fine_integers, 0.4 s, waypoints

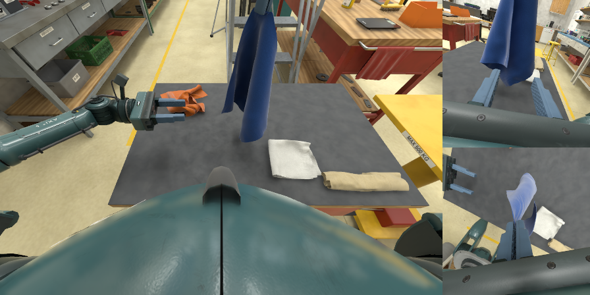R 499 -79 1203, 0 15 -99, 64 -76 -12, 3. L 462 116 980, 10 -99 -7, -100 -10 -1, 50. Base. Head 0 54. Camera 102 0 1299, 58 0 -81, 0 -100 0
49898,-7861,120319,-28186,-10211,-739,278,46151,11575,97990,13301,-12149,12511,4958,0,0,0,14,9497

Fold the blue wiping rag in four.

49892,-7855,120331,-28184,-10215,-741,561,46574,7728,96281,14051,-11212,13659,4958,-3,-9,1,20,9493
